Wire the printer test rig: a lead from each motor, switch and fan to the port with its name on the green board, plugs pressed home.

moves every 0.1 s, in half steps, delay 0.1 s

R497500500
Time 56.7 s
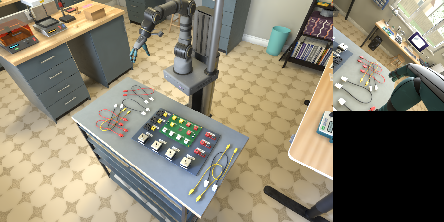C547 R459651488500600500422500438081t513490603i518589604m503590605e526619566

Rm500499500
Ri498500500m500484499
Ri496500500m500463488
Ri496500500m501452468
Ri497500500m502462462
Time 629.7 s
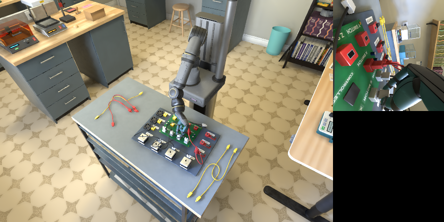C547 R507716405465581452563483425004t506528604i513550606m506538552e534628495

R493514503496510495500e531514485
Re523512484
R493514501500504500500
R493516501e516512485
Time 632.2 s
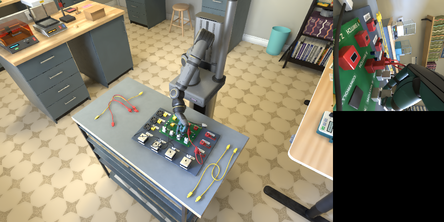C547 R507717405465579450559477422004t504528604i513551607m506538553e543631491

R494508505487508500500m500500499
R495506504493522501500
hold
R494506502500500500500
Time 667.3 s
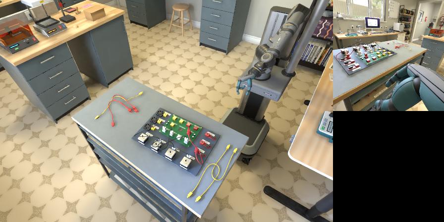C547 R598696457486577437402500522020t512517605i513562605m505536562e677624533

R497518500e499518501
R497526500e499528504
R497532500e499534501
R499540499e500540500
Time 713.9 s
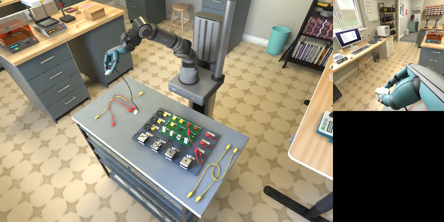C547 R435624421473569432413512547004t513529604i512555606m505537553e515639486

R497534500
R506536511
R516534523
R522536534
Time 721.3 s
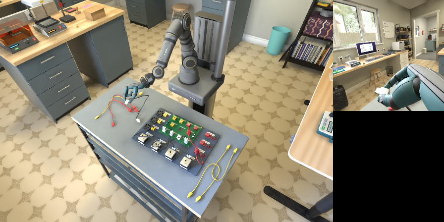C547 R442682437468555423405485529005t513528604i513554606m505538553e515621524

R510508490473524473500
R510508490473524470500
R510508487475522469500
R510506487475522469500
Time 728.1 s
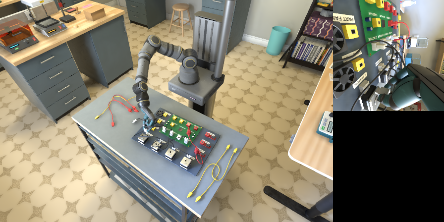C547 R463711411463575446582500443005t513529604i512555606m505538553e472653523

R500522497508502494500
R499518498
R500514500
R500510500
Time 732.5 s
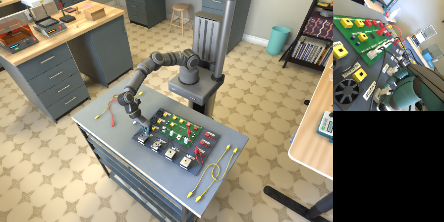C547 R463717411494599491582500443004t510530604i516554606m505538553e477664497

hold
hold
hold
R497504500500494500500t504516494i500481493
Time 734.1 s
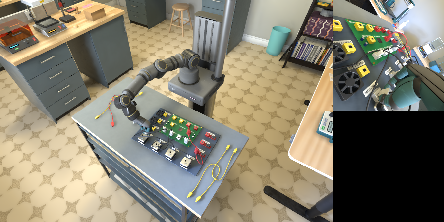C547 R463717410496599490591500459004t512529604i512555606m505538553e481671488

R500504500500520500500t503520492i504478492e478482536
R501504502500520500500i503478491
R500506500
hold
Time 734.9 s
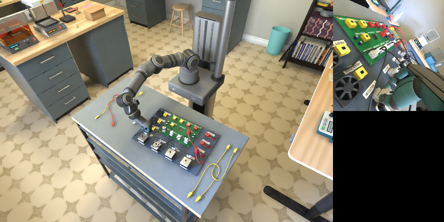C547 R463717410495599491585500448004t511530604i513554606m505538553e478668495

hold
Rt504523490i505475489
R497508500t504524489i505474488
hold
R497510500
hold
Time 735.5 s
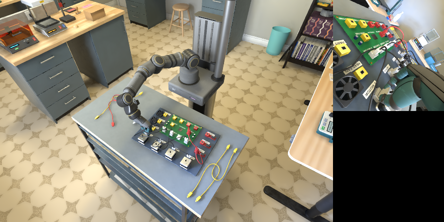C547 R463717410495599491585500448004t511530604i513554605m505538553e478668495

hold
R498510501
hold
hold
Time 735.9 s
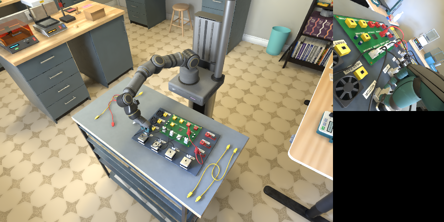C547 R463717410495599491585500448004t511530604i513554605m505538553e477668495

R497510500
hold
hold
Rt504526488i505472487
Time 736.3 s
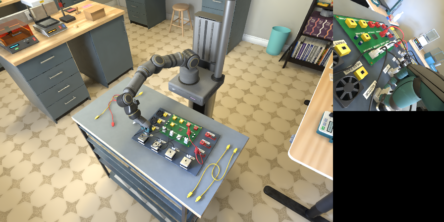C547 R463717410495599491585500448003t511530604i513554605m505538553e477668495

R497512500t505527487i506471486
R497514500i506470486
hold
R497516500
R497516500
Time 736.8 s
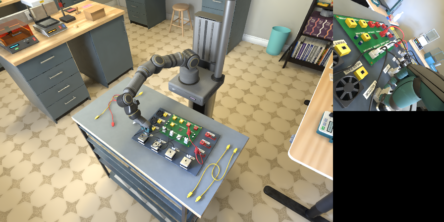C547 R463717410495599491585500448003t512530604i513554605m505538553e477668495

hold
hold
hold
hold
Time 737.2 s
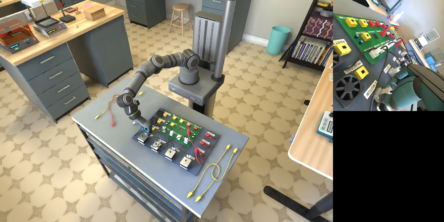C547 R463718410495599491585500448003t512530604i513554605m505538553e477668495

hold
R497514500t505530485i507468484
Rt505531484i507467483
R497516500
hold
R497518500
hold
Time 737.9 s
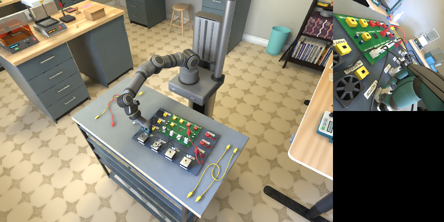C547 R463718410495599491585500448003t512530604i513554605m505538553e477668495

hold
hold
hold
hold
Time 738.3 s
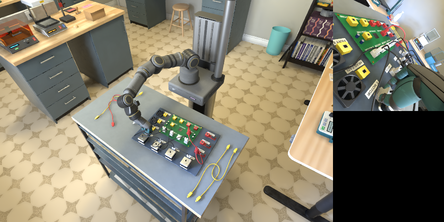C547 R463719410495599491585499448003t512530604i513554605m505538553e477668495

hold
R499500498
hold
hold
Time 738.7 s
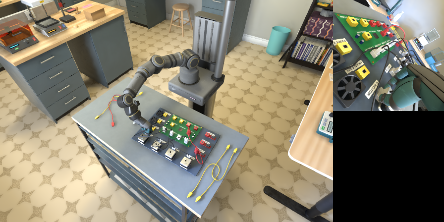C547 R463719410495599491585500448003t512530604i513554605m505538553e477668495

hold
R500500500
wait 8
Rt504530485i506470485m500499500
Rt503517492i504481492m500498503
Rt501498499i501499499m500497505
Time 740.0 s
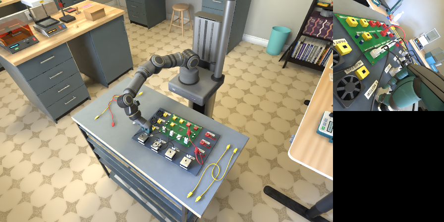C547 R463719410495599491585500448004t512530604i513553605m505538553e477668495

Rt501488500i500508500m500499508
Rt500487500i498509500m500500508
Rt500488501i498509500m500501507
Rt500495500i499503500m500502505
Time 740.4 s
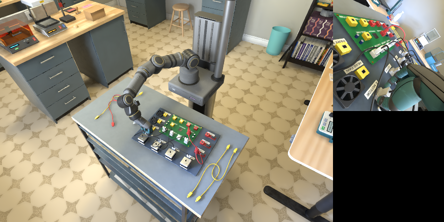C547 R463719410495599491585500448016t513519604i513561605m506536561e477668495

Rm499502504
Rt500501500
R497502500i500499500
R497498500m500501501
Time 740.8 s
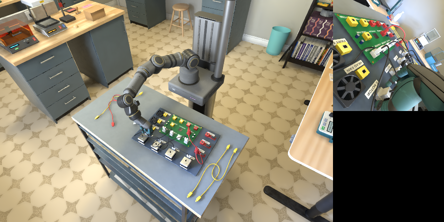C547 R463719410495599491585500448020t513517604i513562605m505537564e477668495

R498484501
R501460504
R502432506m500500499
R500414510500502500500
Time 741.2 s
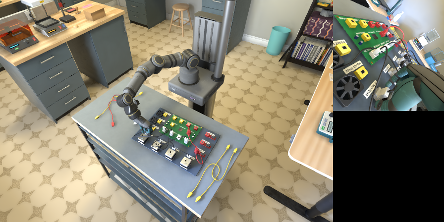C547 R463716411495599491585500448020t513517604i513562605m505538565e477667495

R495410517499508506500
R485422523500516510500m500499499
R476442530504526515500m500499499
R467464532507536515500
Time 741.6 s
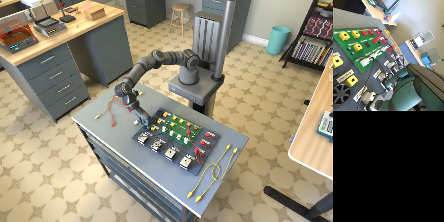C547 R461700414490599491582503443020t513517604i513562605m505537563e478657500

R462480533510542510500
R461490532512544506500
R463496530514544501500
R464498529514544501500
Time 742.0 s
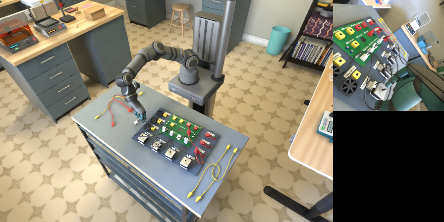C547 R456696419484599499567511427020t513517604i513562605m505536563e479652506

R466500528513546500500
R464504529510546500500
R464508529510546500500e500490518
R464512529510546500500e497494518
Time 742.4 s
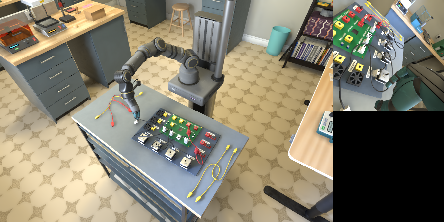C547 R448697425486598513541518411020t513517604i513562605m505536563e480647510

R465514526510546500500e496498514
R465514526510546500500e496498514
R465514526510546500500e497500513
R464514529508546501500e498498510
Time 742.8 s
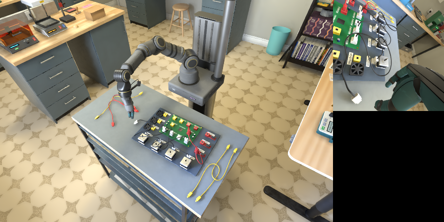C547 R442699430491597523514524404020t513517604i513562605m505536563e479647512

R464514529508546501500e496500511
R464512529508546501500e498498510
R466514528508546501500e496500508
R466514528507546502500e498502507
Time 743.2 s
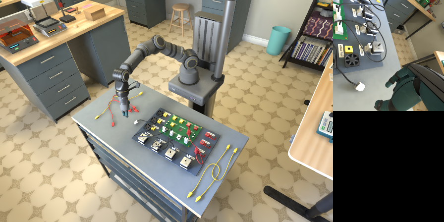C547 R437701435497596528490528405020t513517604i513562605m505536563e479647513

R464514529507548502500e499502506
R464514529505548503500e495504507
R464512529507546505500e494504505
R467514526507542505500e493508508
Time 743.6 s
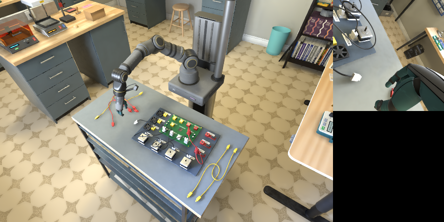C547 R431704440506595532463532413020t513517604i513562605m505536563e478648514

R474510521504534505500e495506504
R481506515503524503500e497506503
R491502508
hold
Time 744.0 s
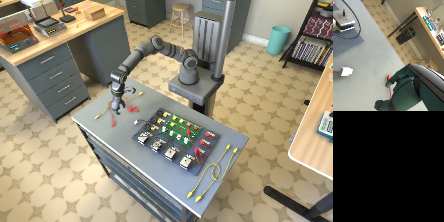C547 R426706444510594533444533424020t513517604i513562605m505536563e477649515

hold
R500500500
hold
R500500500499502498500
R500500500496506495500
R501498502492512491500
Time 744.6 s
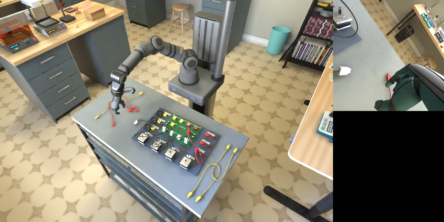C547 R426706444511594533442533426020t513517604i513562605m505536563e477649515

R503498503487520484500
R504498502481528480500
R505500503478532476500
R505500503477534478500
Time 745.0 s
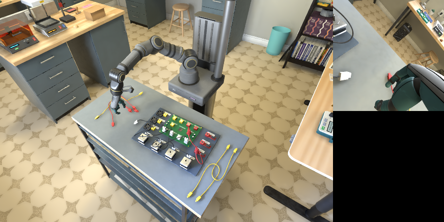C547 R427706444522594525437533430020t513517604i513562605m505536563e476650517

R505500503477534478500
R505500503475532479500
R507500505475532479500
R507500505474532480500
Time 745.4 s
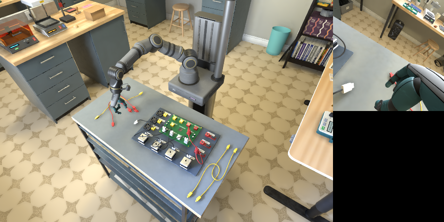C547 R428706444538592505428533439020t513517604i513562605m505536563e475650522

R507500505474534480500
R507500505473534483500
R508500504473534483500
R509502505473534486500
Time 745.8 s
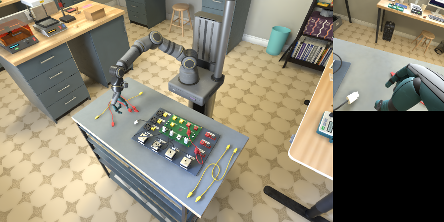C547 R430706444547586482420533449020t513517604i513562605m505536563e475648530

R509502505472534484500
R509502505471534487500
R511502504471534487500
R513502503471536490500
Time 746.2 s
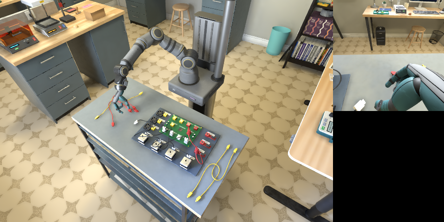C547 R432706444548577458414533461020t513517604i513562605m505536563e477646538

R513502503472536491500
R513502503472536491500
R513502503472536494500
R514502501473538496500
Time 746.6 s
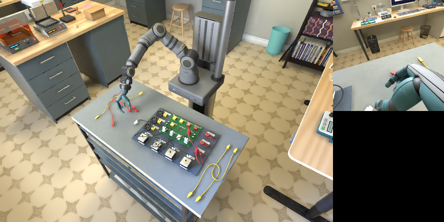C547 R434706444540565435409532476020t513517604i513562605m505536563e481642543

R517502502473538496500
R517504502475538497500
R516504500476538499500
R517502499477540500500
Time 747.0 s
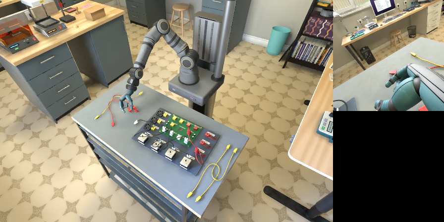C547 R436706444525552418406532492020t513517604i513562605m505536563e487636542

R519502498480540501500
R520500499481542502500
R520500499483542504500e531478452
R520498499485544504500e518488465
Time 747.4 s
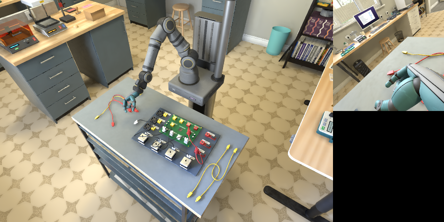C547 R439706443503540408406532511020t513517604i513562605m505536563e495629532

R522500498490546503500e506496472
R522500495496546501500e501502473
R523500494500546500500e494506474
R525502495503546497500
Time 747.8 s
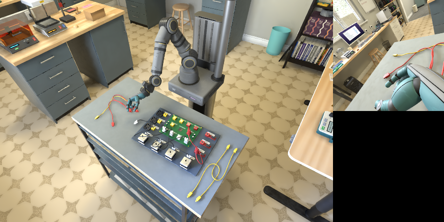C547 R442706443474533409412532537019t513517604i513562605m505536563e497628526

R525500495509544495500e490510469
R523500494511544491500e484514471
R522498492516542487500
R522498492517540483500
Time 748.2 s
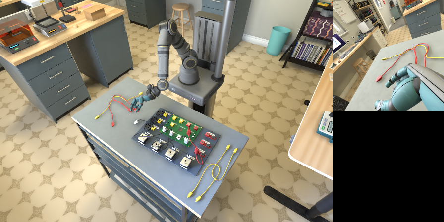C547 R445706442452538421427532560019t513517604i513562605m505536563e495630520

R521496494519536479500
R519496492520534476500
R518496493517534473500
R518496493517532471500
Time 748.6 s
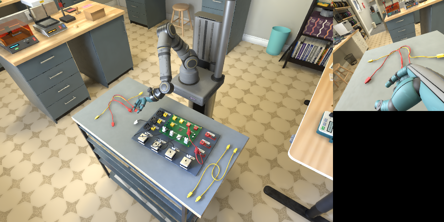C547 R449706442442551436443531576019t513517604i513562605m505536563e494632516

R516496495516530469500
R515496493515528467500
R513496494513528466500
R511500494511526466500
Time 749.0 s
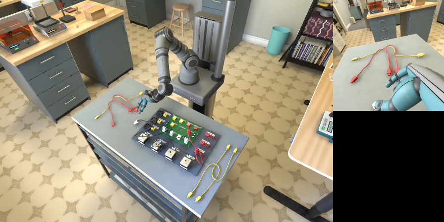C547 R452706441443567454465531588019t513517604i513562605m505536563e490636511

R506512495508522468500
R502522493504516476500
R495530494501510486500
R493528495
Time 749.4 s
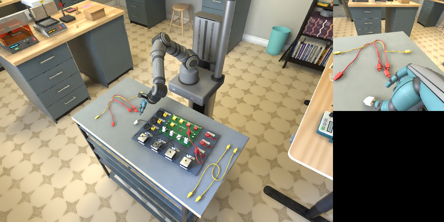C547 R454708440452581466485531594019t513517604i513562605m505536563e486643506

R495518497502502499500
hold
R500500500500500500500
R498500501
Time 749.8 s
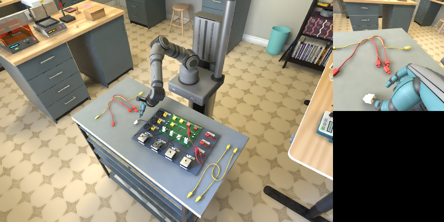C547 R453711440453582467487531594019t513517604i513562605m505536563e485644505

hold
hold
R492508496501500502500
R484516490504500502500
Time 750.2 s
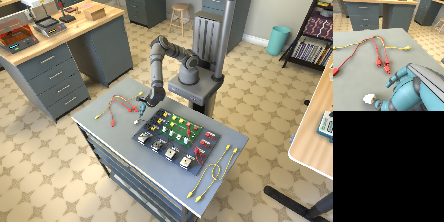C547 R453711440453582467487531594019t513517604i513562605m505536563e485644505

R475530482e481538477
R471538480504502502500e476550473
R475542485e478546479
R482538491503500503500e487534484
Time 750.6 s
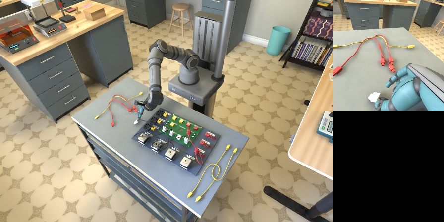C547 R449717437452582469488529595019t513517604i513562605m505536563e481652501

R491528495e491524492
R496520498e492518496
Re491512502
hold
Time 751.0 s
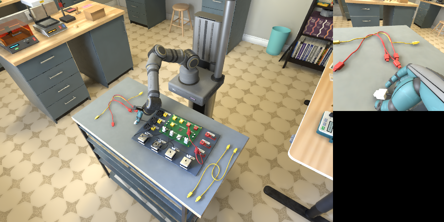C547 R447722436451582470487527595019t513517604i513562605m505536563e480655500

hold
hold
Rt500503500i500497500
Rt500505500i500495500
Ri500495500
